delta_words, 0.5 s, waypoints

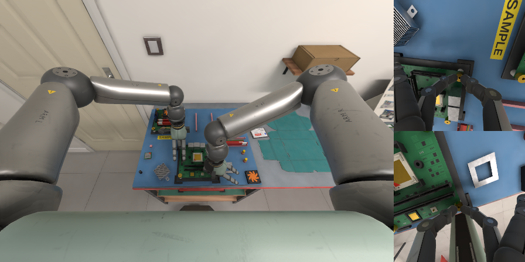R 84 629 201, 7 100 -3, 97 -7 -24, 4, tips 0 -13 145, 23 103 129, 0 9 146, -23 102 129. L -89 630 366, 0 99 -10, -2 10 99, 4, tips 0 11 144, 23 -102 130, 0 -11 147, -23 -103 129. Base. Head 0 54. Camera 692, 0 81 58, 100 0 0

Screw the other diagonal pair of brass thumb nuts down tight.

R down 8 near 2 tipnear 1 cw 67 open 2t500501499i500500500m500502503r500500500 L right 4 down 4 tipnear 1 cw 67 open 5t500503502i500500500m500501499r500500500 B500500500
